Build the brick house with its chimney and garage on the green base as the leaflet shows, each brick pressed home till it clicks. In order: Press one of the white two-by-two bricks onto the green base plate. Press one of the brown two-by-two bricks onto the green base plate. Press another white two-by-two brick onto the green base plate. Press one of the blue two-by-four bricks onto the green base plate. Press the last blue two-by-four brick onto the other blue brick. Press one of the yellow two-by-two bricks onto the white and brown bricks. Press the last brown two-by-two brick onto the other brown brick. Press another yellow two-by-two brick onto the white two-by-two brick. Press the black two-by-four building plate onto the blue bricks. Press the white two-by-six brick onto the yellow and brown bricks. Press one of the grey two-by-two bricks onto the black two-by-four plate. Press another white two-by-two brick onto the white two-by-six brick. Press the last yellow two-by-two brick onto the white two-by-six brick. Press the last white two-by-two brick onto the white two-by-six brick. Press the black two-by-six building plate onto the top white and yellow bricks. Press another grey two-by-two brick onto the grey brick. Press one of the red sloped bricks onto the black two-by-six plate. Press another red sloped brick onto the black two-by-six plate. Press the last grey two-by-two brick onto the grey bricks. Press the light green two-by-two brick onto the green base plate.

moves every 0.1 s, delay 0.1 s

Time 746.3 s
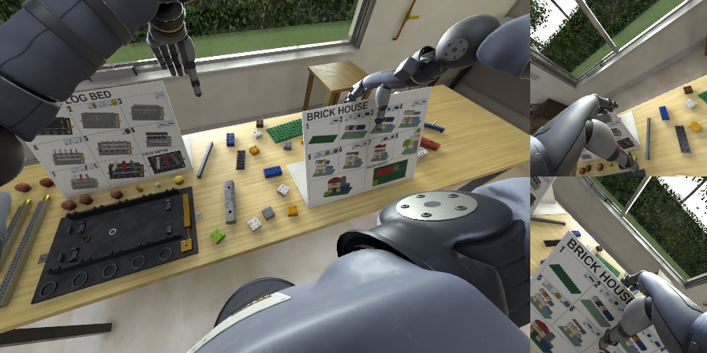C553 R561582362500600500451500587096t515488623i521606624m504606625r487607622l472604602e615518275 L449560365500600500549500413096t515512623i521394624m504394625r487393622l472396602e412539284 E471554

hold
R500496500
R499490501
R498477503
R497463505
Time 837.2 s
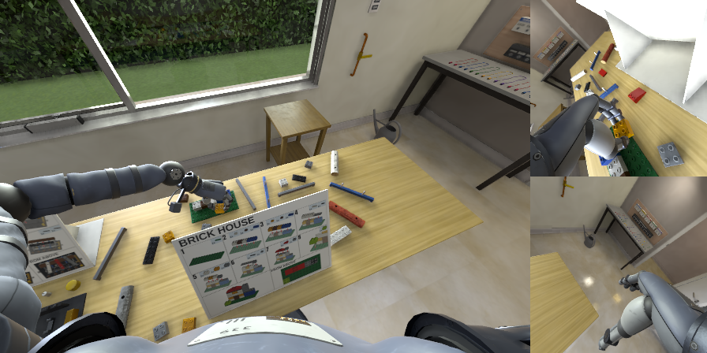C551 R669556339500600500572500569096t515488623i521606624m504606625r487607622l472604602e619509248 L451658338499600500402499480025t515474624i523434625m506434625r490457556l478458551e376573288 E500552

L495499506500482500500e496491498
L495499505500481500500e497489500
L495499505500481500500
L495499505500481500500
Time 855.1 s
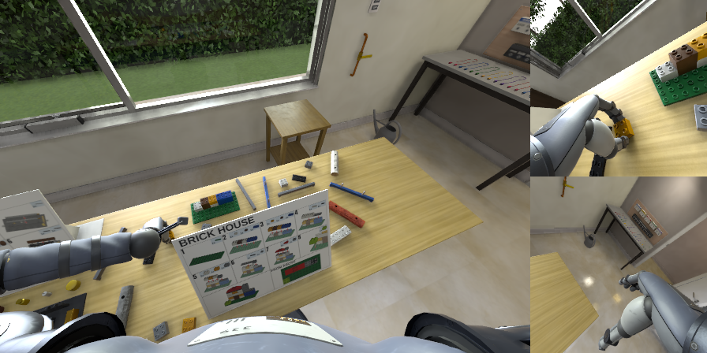C551 R669556339500600500572500569096t515488623i521606624m504606625r487607622l472604602e619509248 L404672315500600500559500419025t514474624i523434625m510433625r490460559l479460554e362580257 E500552

L500482501t507462483i498519493m495520491l500499498
L501476502500501500500r500499498l500499498
L507474512500504500500r500499498l500499498e498489504
L515476523500507500500
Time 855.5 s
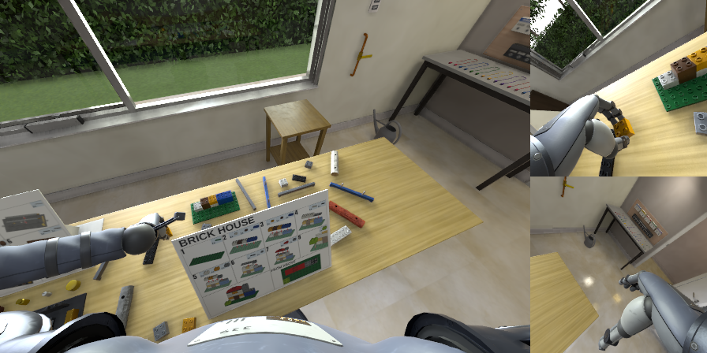C551 R669556339500600500572500569096t515488623i521606624m504606625r487607622l472604602e619509248 L405664316500600500558500418025t516474624i524434625m504434625r490459557l478459552e361577256 E500552

L522483533500509500500
L525491539500510500500t503461482r499498499
L525495539500510499500
L524496536500509499500
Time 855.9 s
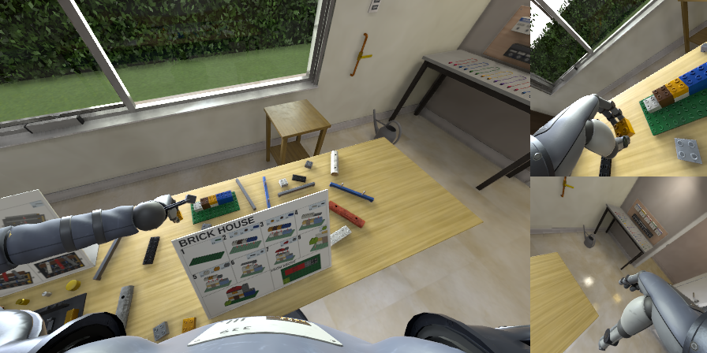C551 R669556339500600500572500569096t515488623i521606624m504606625r487607622l472604602e619509248 L416658333500600500544500410025t516474624i524434625m504434625r490457556l478458551e365579266 E500552

L521498531501508500500e513506524
L517499526501507500500
L512501519500505500500
L508502513500504500500
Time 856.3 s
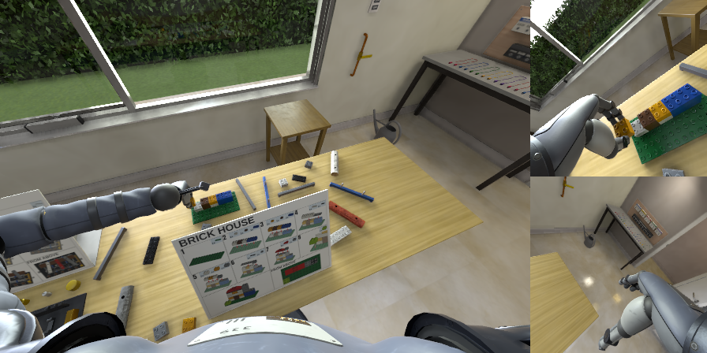C551 R669556339500600500572500569096t515488623i521606624m504606625r487607622l472604602e619509248 L423657344500600500535500406025t516474624i524434625m504434625r490457555l478458551e370582275 E500552

L504503506t502461482m501519491
L501504502
L500504500
L500502499
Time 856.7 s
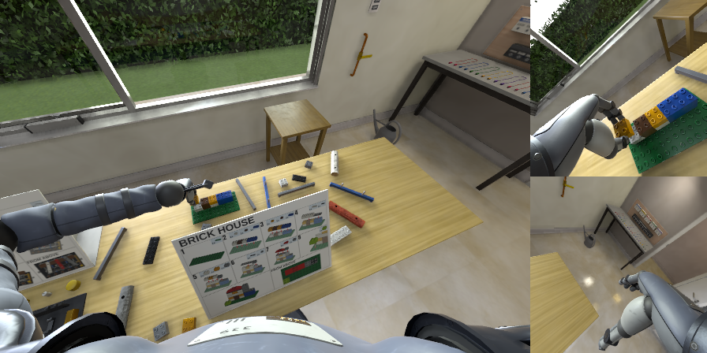C551 R669556339500600500572500569096t515488623i521606624m504606625r487607622l472604602e619509248 L424659346500600500533500406025t514474624i524434625m506433625r490457555l478458551e372583276 E500552

L500501499
hold
hold
Lt505462483
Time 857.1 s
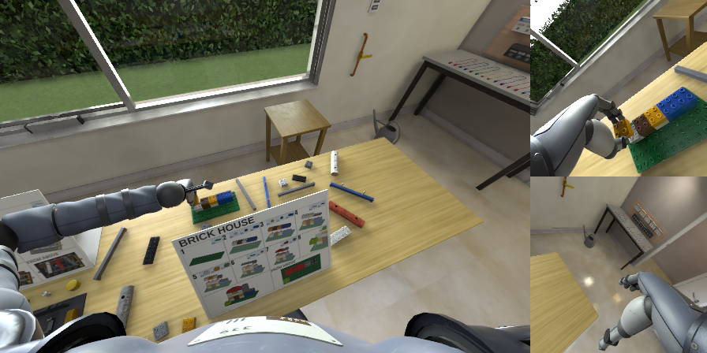C551 R669556339500600500572500569096t515488623i521606624m504606625r487607622l472604602e619509248 L424659346500600500533500406025t513474624i524434625m506433625r490457555l478458551e372583276 E500552

L500500500
hold
L500501500501499500500
L501507498504497501500
L503512496508495503500
L503513495509496503500
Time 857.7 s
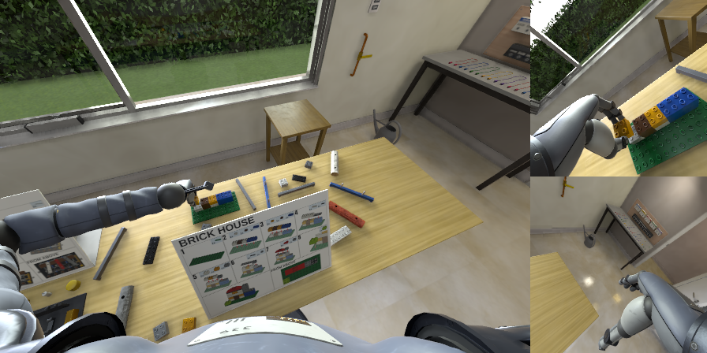C551 R669556339500600500572500569096t515488623i521606624m504606625r487607622l472604602e619509248 L425660346499600503535503406025t513474624i524434625m506433625r490457555l478458551e372584276 E500552

L503510497508499503500
L502507499505500502500
L501504500
L501502502
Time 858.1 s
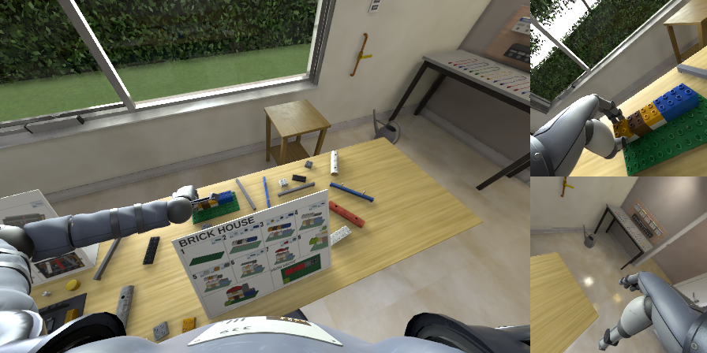C551 R669556339500600500572500569096t515488623i521606624m504606625r487607622l472604602e619509248 L426665345495599514538514408025t513474624i524434625m507433625r490457555l478458551e374589276 E500552

L501501503499500499500
L499501505493500497500t507462483i497520493
L498503506487500496500
L499505504490500497500
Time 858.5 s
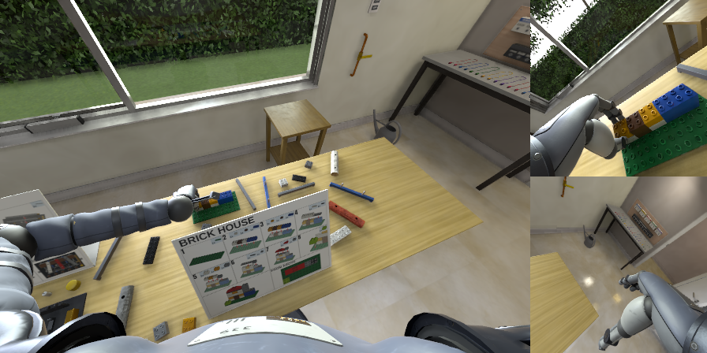C551 R669556339500600500572500569096t515488623i521606624m504606625r487607622l472604602e619509248 L426665346497600509538510408025t513474624i524434625m507433625r490457555l478458551e374589277 E500552

L500507501
L500510499
L500511498t508460482m499520491
L500511498
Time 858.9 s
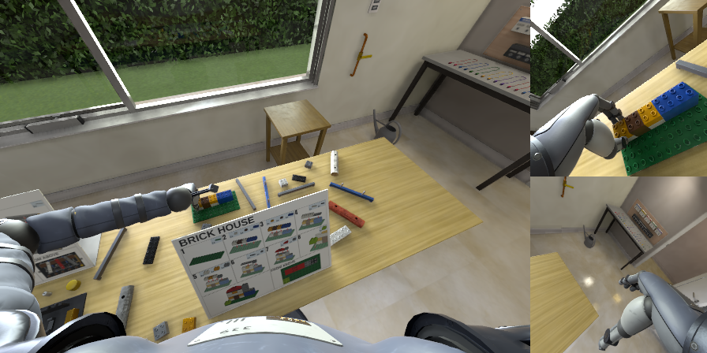C551 R669556339500600500572500569096t515488623i521606624m504606625r487607622l472604602e619509248 L426667348499600501538501407025t513474624i523434625m506434625r490457555l478458551e375588279 E500552

Lt508459481i497521492m499521491
hold
hold
L500505499t503478493i499511497m498511496
L500500499t500499500i501500500m499500500e499496502
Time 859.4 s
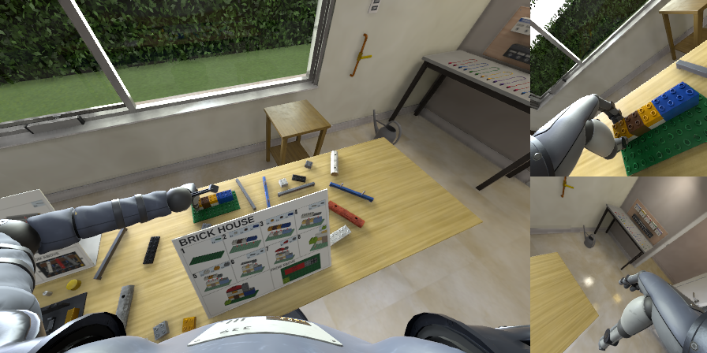C551 R669556339500600500572500569096t515488623i521606624m504606625r487607622l472604602e619509249 L425667348499600501538502408025t513474624i522434625m508434625r490457555l478458551e375589279 E500552

L500499500t500501500i500499500m500499500
L500498500t500502500i500497500m500498500
L500495499501500500500t500503500i500496500m500497500
L500491501502500500500t501507500i500492500m500492500r500501502l500501501
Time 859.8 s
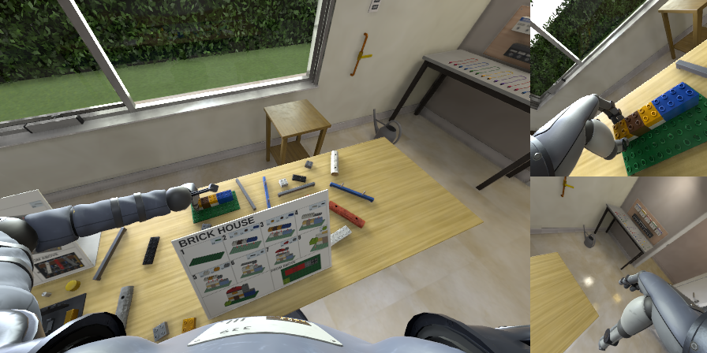C551 R669556339500600500572500569096t515488623i521606624m504606625r487607622l472604602e619509248 L426666347499600500538500407030t513477624i523432625m508431625r490457555l478458551e375587278 E500552

L500484506t502512500i500488500m499487500r501504503l501503503
L500478512500501500500m499490500r500501505l501502505
L500477525499503500500t501505500i501495500r500501504l501501503
L500479535499504499500i501498500r500500507l500500502
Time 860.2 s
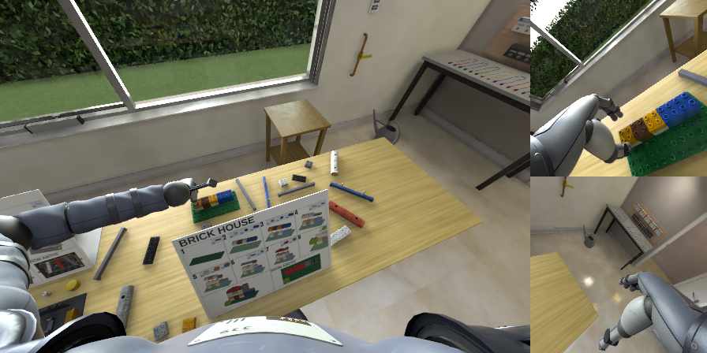C551 R669556339500600500572500569096t515488623i521606624m504606625r487607622l472604602e619509248 L426658351499600502537502407053t514488624i523420625m507419625r490459560l479461555e375584280 E500552

L500484537499504499500r500501505l500500502
L500490531500503500500r500500504e509494516
L500497520500502500500
L499504510r500500501l501500502
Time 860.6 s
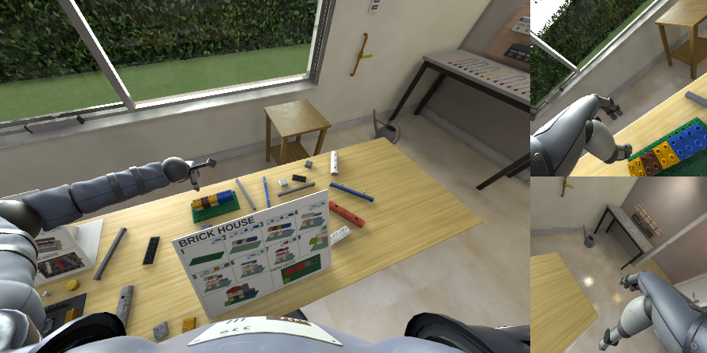C551 R669556339500600500572500569096t515488623i521606624m504606625r487607622l472604602e619509248 L426652364500600500532500405054t515488624i524419625m507419625r490460565l478461557e377582286 E500552

hold
L500502500
L500500500l500500501
Ll500500501
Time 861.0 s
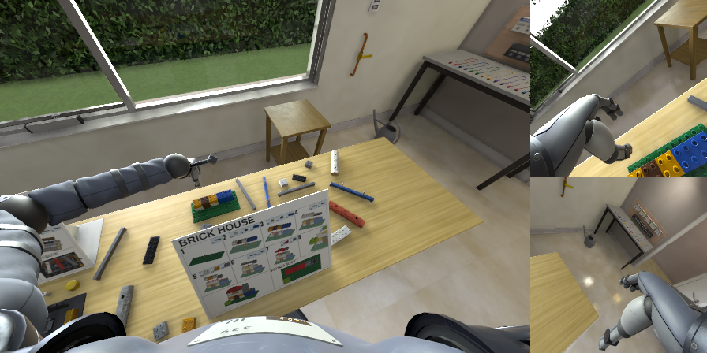C551 R669556339500600500572500569096t515488623i521606624m504606625r487607622l472604602e619509248 L426653367500600500531500405054t515488624i524419625m507419625r490460566l479461559e379582287 E500552

hold
B500500492
B500500479
R501500498 L501500500 B500500463
B500500449
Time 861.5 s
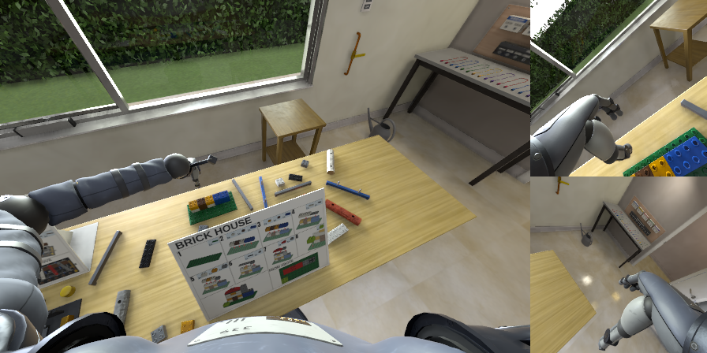C551 R669555339501600500572500569096t515488623i521606624m504606625r487607622l472604602e619509250 L426654367501600500532500405054t515488624i524419625m507419625r490460566l479461559e378582285 E500552

R503501498 L503499500 B500500439
B500500433
R501500499 L501499500500501500500 B500500429
B500500429
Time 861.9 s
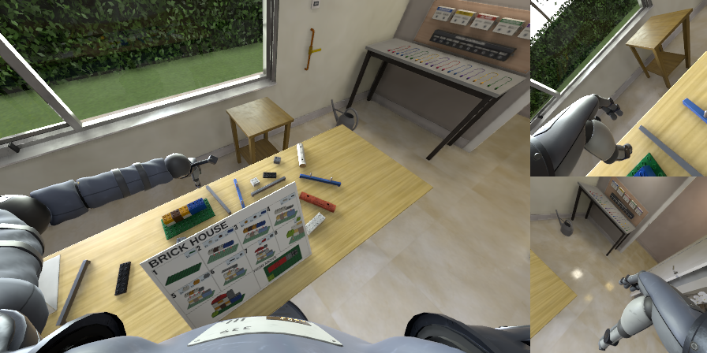C551 R669556338500600500572500569096t515488623i521606624m504606625r487607622l472604602e618509251 L426653367500600500531500405054t515488624i524419625m507419625r490460566l479461559e377582284 E500552

B500500432
B500500439
L499500500 B500500449
B500500462
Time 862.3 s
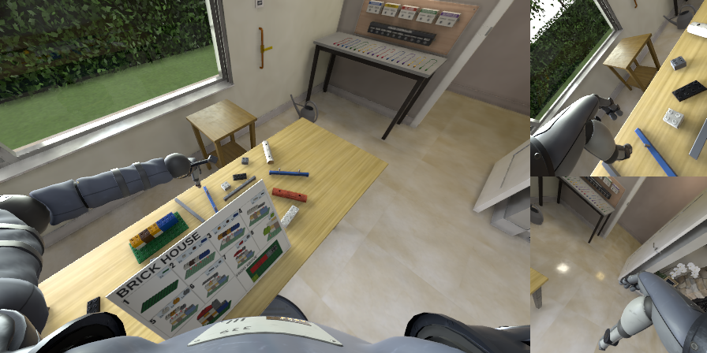C551 R669556338500600500572500569096t515488623i521606624m504606625r487607622l472604602e618509250 L426653367500600500531500405054t515488624i524419625m507419625r490460566l479461559e377582285 E500552

R498499501 L498501500 B500500476
R497499501 L497501499 B500500490
R497499502 L497501499500499500500
hold
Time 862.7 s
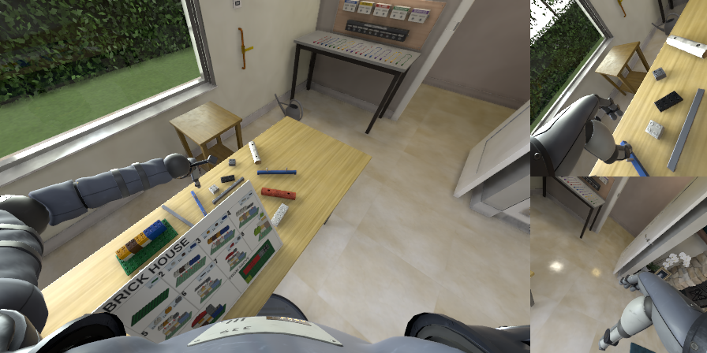C551 R669556339500600500572500569096t515488623i521606624m504606625r487607622l472604602e619509248 L426653367500600500531500405054t515488624i524419625m507419625r490460566l479461559e379582287 E500552

hold
hold
hold
hold
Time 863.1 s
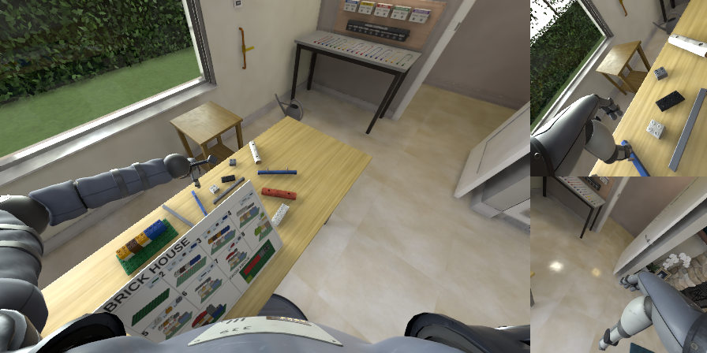C551 R669556339500600500572500569096t515488623i521606624m504606625r487607622l472604602e619509248 L426653367500600500531500405054t515488624i524419625m507419625r490460566l479461559e379582287 E500552

hold
hold
Lt501502501i499496501m499505498
Lt500510501i496488501m498518489
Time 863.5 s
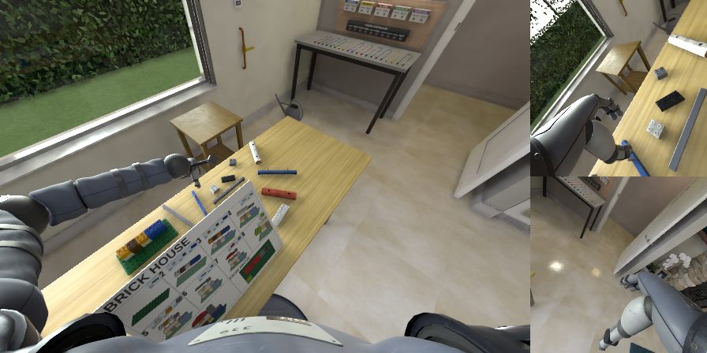C551 R669556339500600500572500569096t515488623i521606624m504606625r487607622l472604602e619509248 L426654367500600500531500405054t515488624i524419625m507419625r490460566l479461559e379582287 E500552

Lt500518500i494481500m499531472
Lt500520498i494481497m500531461
Lt501515498i495488497m503518463
Lt500508498
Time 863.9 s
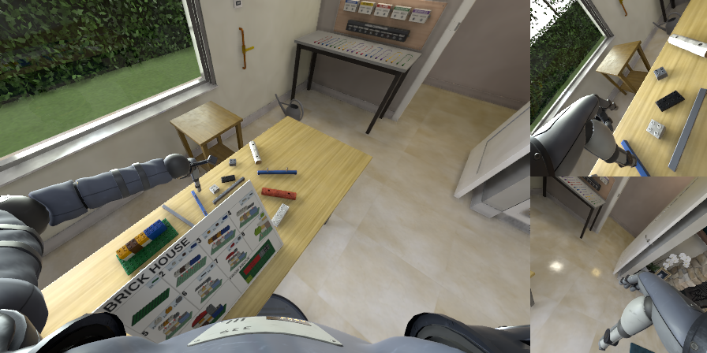C551 R669556339500600500572500569096t515488623i521606624m504606625r487607622l472604602e619509248 L426653367500600500531500405067t515507624i518398625m506453591r490460566l479461559e379582287 E500552

hold
Lm500500497
Lt500493501i499504501
L503502502t500485502i499512502
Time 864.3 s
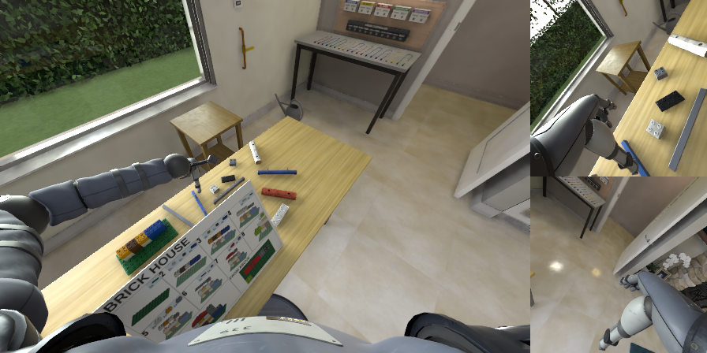C551 R669556339500600500572500569096t515488623i521606624m504606625r487607622l472604602e619509248 L426653367500600500531500405072t515512623i515395624m506456575r490460566l479461559e379582287 E500552

L507504505500501500500t500485501i500512501
L513507510t500490501i500508500
L518510514500502500500i500503498
L524513518500502500500t500500497i500507490
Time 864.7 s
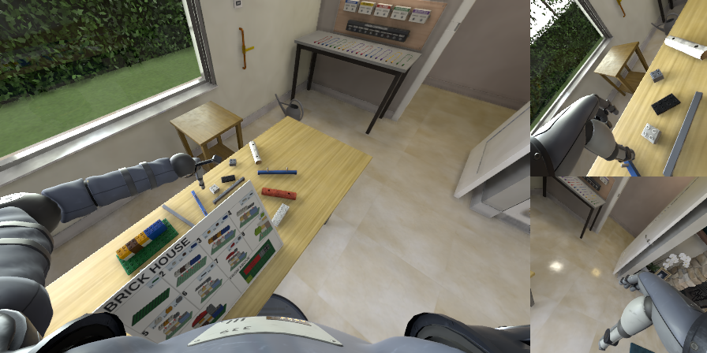C551 R669556339500600500572500569096t515488623i521606624m504606625r487607622l472604602e619509248 L430656370500600500530500405048t515496625i515410626m506456575r490460566l479461559e382584290 E500552

L528515521500502500500t501495492i500509485
L530517523500503500500t501489485i501510484
L528519522500503500500t501490484i501504492
L524519518501502500500t500496491i501503496e531509515
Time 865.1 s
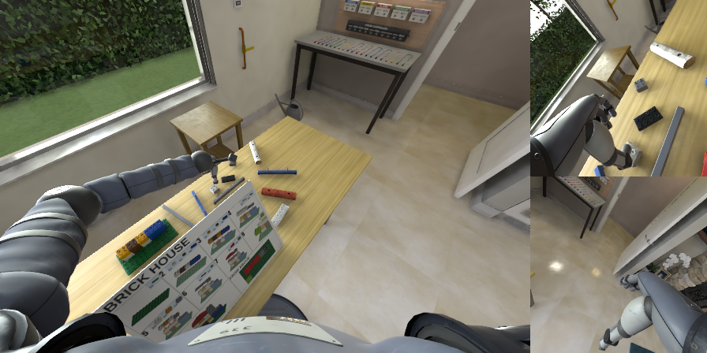C551 R669556339500600500572500569096t515488623i521606624m504606625r487607622l472604602e619509248 L442663380500600500526500404034t516487614i516421610m506456575r490460566l479461559e394589297 E500552

L518519513t500496495i500503498
L510516508501501500500t499498500i500502499m500501499
L503514502t501487496i502511496m500501497r500500498l500500498
L500510500t500499500i500503499m500500499r500500499l501500500
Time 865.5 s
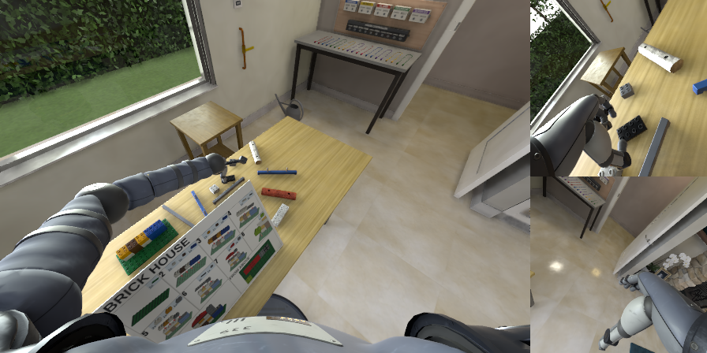C551 R669556339500600500572500569096t515488623i521606624m504606625r487607622l472604602e619509248 L448671385500600500525500403027t516483608i516424608m506456574r490460566l479461559e405593302 E500552

L499506500t501491497i501509497m500500498r500500498l500500499
L499503500t500505500i499494502m500500502r500500501l500500501
L500502500
hold
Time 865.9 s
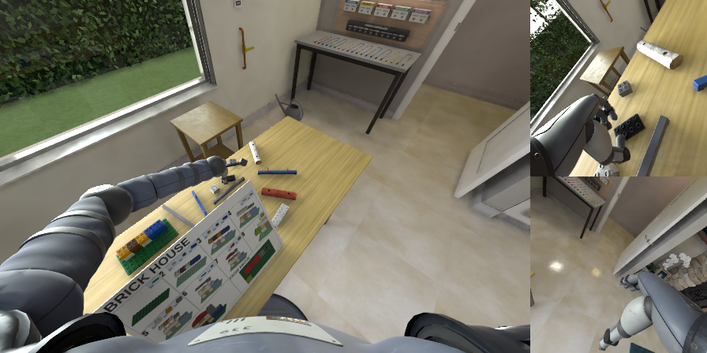C551 R669556339500600500572500569096t515488623i521606624m504606625r487607622l472604602e619509248 L448674385500600501524500403023t517479606i517427607m506457574r490460566l479461559e407595302 E500552

hold
hold
L499502499
L499504498499500501500
L499507498
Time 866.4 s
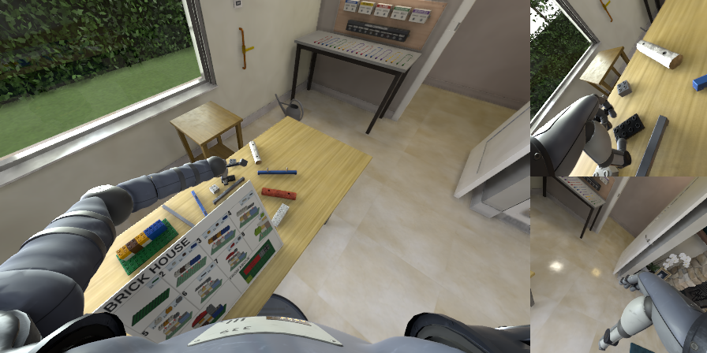C551 R669556339500600500572500569096t515488623i521606624m504606625r487607622l472604602e619509248 L448674385500600501524500403026t516482606i516424608m506457575r490460566l479461559e407595302 E500552

L500509499
L500510500
L500508500
L500505500
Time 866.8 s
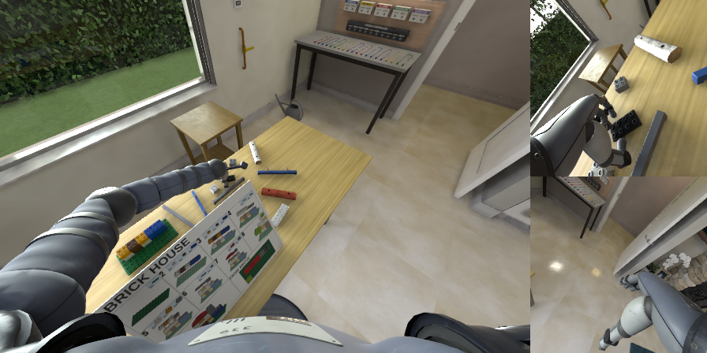C551 R669556339500600500572500569096t515488623i521606624m504606625r487607622l472604602e619509248 L448678384500600500524500403026t516482606i516424608m506457575r490460566l479461559e409597302 E500552

L500503500
L500503499
hold
hold
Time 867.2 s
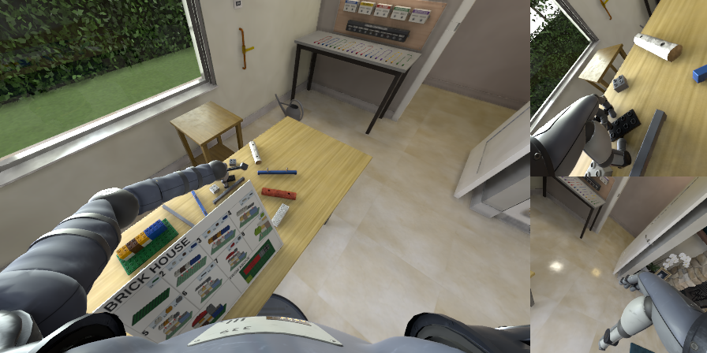C551 R669556339500600500572500569096t515488623i521606624m504606625r487607622l472604602e619509248 L448679384500600500525500403026t516482606i516425607m506457575r490460566l479461559e409597302 E500552

Lt501493500i501508501
Lt500497500i500501500m500500499
Lt500497500i500503500m500500498r500500499l500500499
Lt500496499i501504499m500500497r500500497l501500497
Lt500496499m500500497
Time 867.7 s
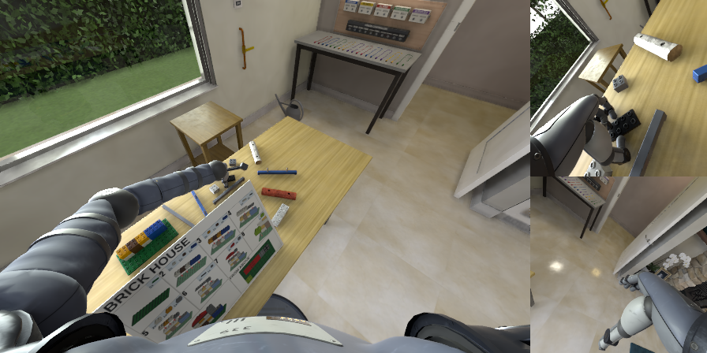C551 R669556339500600500572500569096t515488623i521606624m504606625r487607622l472604602e619509248 L448679384500600500525500403020t517477606i517428607m506457573r490460565l478461559e409597302 E500552

Lt501495499i501505499m500500497r500500497
Lt500496499i500504499m500500497r500500497l501499498
Lt500496500i500504500m500500497l501500498
Lt500495499i500505499m500500497r500500497l500500498
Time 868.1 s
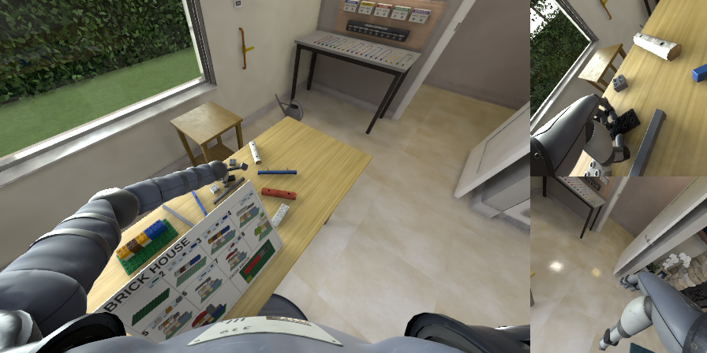C551 R669556339500600500572500569096t515488623i521606624m504606625r487607622l472604602e619509248 L448679384500600500524500403015t517475605i517432606m506457569r490460561l479460555e409597302 E500552

Lt501495499m500500497r500500497l500500498
Lt501494499i501506499m500500497l500500498
Lm500500497r500499498l500499498
hold
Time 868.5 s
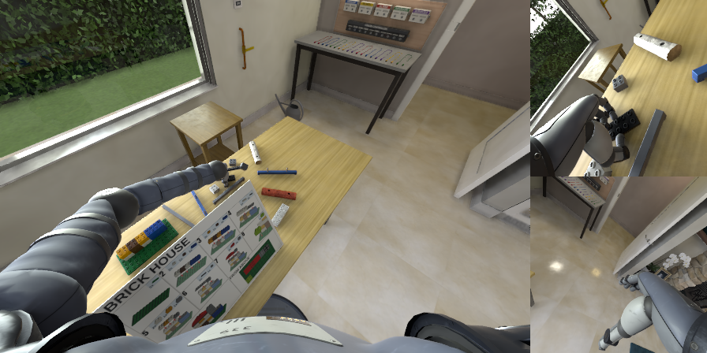C551 R669556339500600500572500569096t515488623i521606624m504606625r487607622l472604602e619509248 L448679384500600500524500403015t517474606i517432607m506457566r490460559l479460553e409597302 E500552

Lm500499498r500499498l500499499
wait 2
L500496499m500499499r499499499l500499499
L500488499
L499478501e490488503
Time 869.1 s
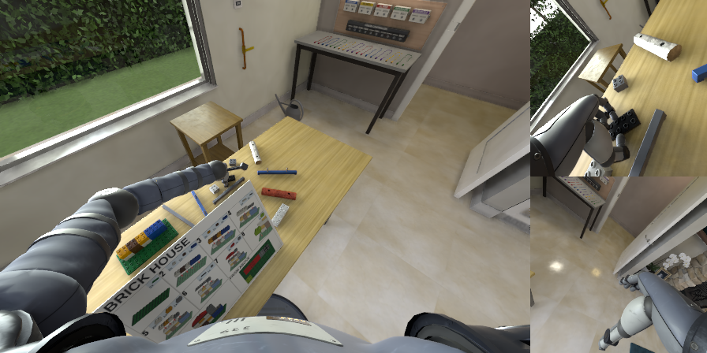C551 R669556339500600500572500569096t515488623i521606624m504606625r487607622l472604602e619509248 L448678384500600500524500403016t517474606i517432607m506455563r490459557l478459551e409597302 E500552

L497472498r500498499e486485503
L491470489500497500500
L482472479500494500500
L472479469500492500500
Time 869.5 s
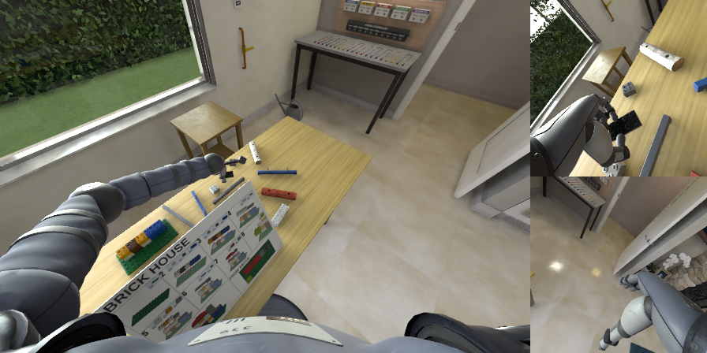C551 R669556339500600500572500569096t515488623i521606624m504606625r487607622l472604602e619509248 L446667382499600500526500403016t517475607i517432607m506455563r490457556l478458551e402592301 E500552

L466486462499491500500
L464492459499490500500e463491474
L464494459500489500500e466490473
L464496459500489500500
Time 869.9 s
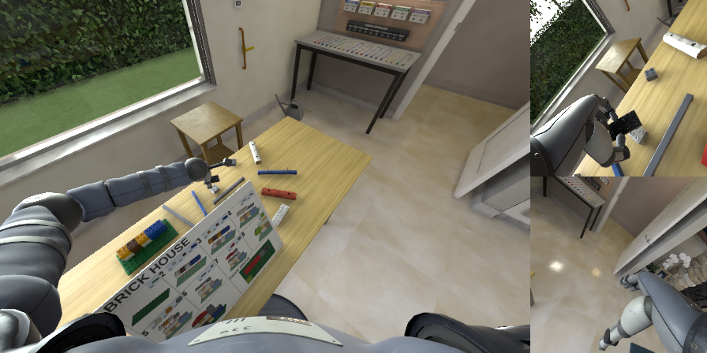C551 R669556339500600500572500569096t515488623i521606624m504606625r487607622l472604602e619509248 L433660367499600500539500408016t517475607i517432607m506455563r490457555l478458551e386588291 E500552

L464496459499490500500
L464497459499490500500
L464498459499489500500
L464499459499489500500
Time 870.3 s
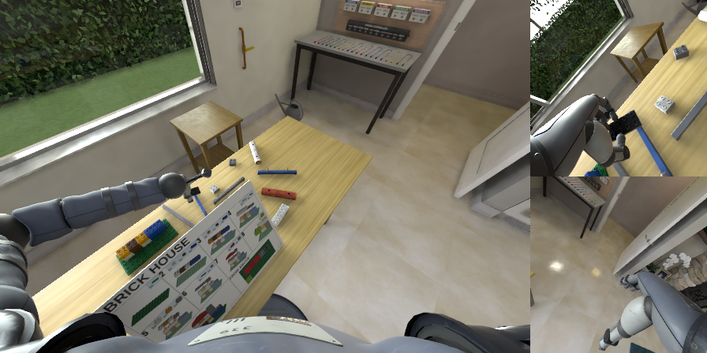C551 R669556339500600500572500569096t515488623i521606624m504606625r487607622l472604602e619509248 L417658349499600500553500415016t517475607i517432607m506455563r490457555l478458551e372583277 E500552

L465500460500490500500
L466500462500490500500
L468500464500491500500
L473500469499492500500
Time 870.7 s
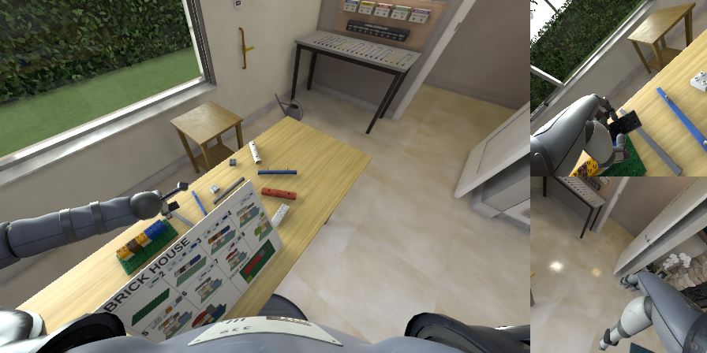C551 R669556339500600500572500569096t515488623i521606624m504606625r487607622l472604602e619509248 L402658331500600500566500425016t517475607i517432607m506455563r490457555l478458551e363577262 E500552

L478501474499494500500
L484503481500495500500
L488504487500496500500
L494504494
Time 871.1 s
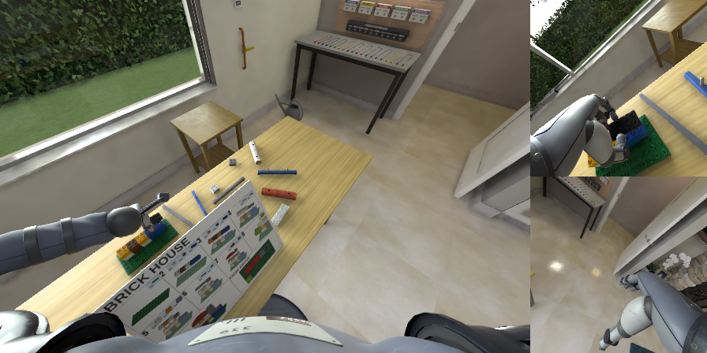C551 R669556339500600500572500569096t515488623i521606624m504606625r487607622l472604602e619509248 L391658319500600500574500432016t517475607i517432607m506455563r490457555l478458551e359570252 E500552

L498505498
hold
L500502500
hold
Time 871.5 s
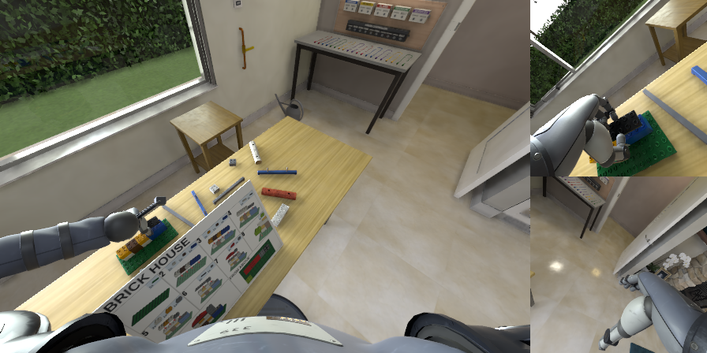C551 R669556339500600500572500569096t515488623i521606624m504606625r487607622l472604602e619509248 L390660318500600500574500433016t517475607i517432607m506455563r490457555l478458551e359571252 E500552

L500501500
hold
hold
hold
L500503500501500496500
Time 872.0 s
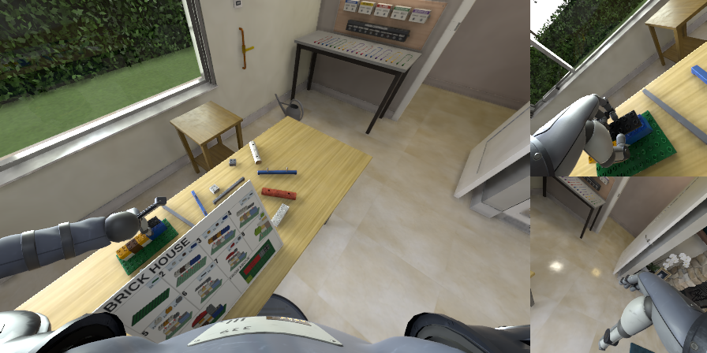C551 R669556339500600500572500569096t515488623i521606624m504606625r487607622l472604602e619509248 L390660318500600500574500433016t517475607i517432607m506455563r490457555l478458551e359571252 E500552

L499506501503499492500
L498506501503499491500
L498505500503499491500
L499505500500499492500
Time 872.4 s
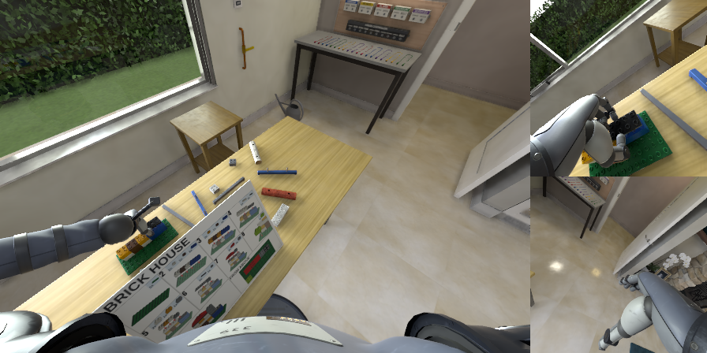C551 R669556339500600500572500569096t515488623i521606624m504606625r487607622l472604602e619509248 L390662318511599503575494434016t517475607i517432607m506455563r490457555l478458551e358569250 E500552

L499505501496500494500
L499505502495500494500
L499505502495500494500
L499504501496500496500
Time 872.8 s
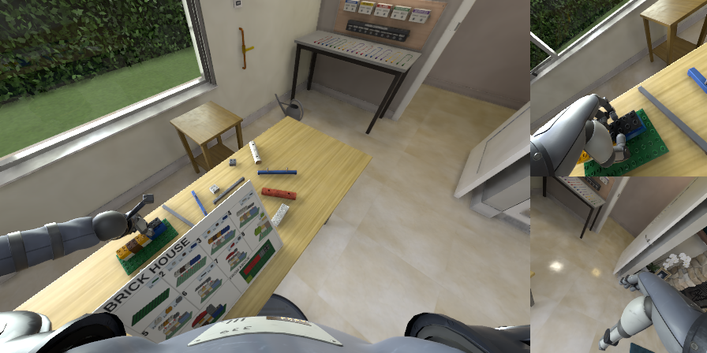C551 R669556339500600500572500569096t515488623i521606624m504606625r487607622l472604602e619509248 L390665318521598498574483435016t517475607i517432607m506455563r490457555l478458551e358568249 E500552

L500503500
L501502498
L502502496501500501500
L503503496505500506500
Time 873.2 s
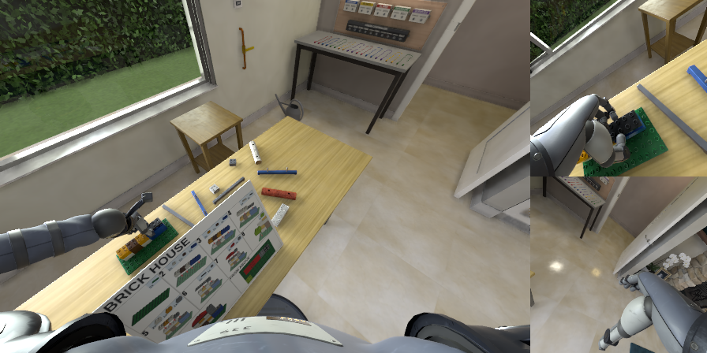C551 R669556339500600500572500569096t515488623i521606624m504606625r487607622l472604602e619509248 L390666318523597496573480435016t517475607i517432607m506455563r490457555l478458551e358569250 E500552

L502503498509500510500e502506505
L502504499507500507500
L501506500503500503500
hold
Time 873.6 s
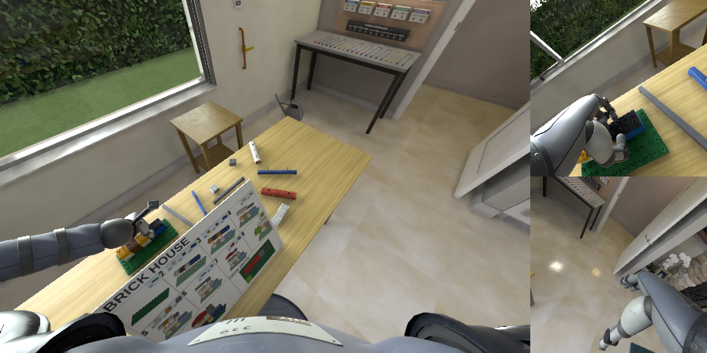C551 R669556339500600500572500569096t515488623i521606624m504606625r487607622l472604602e619509249 L390666318513599506575494434016t517474606i517432607m506455563r490457555l478458551e358570251 E500552

hold
hold
L500502500t500497499i500503499
L500500500t500500501i500501500
L500499500t500502500i500499500
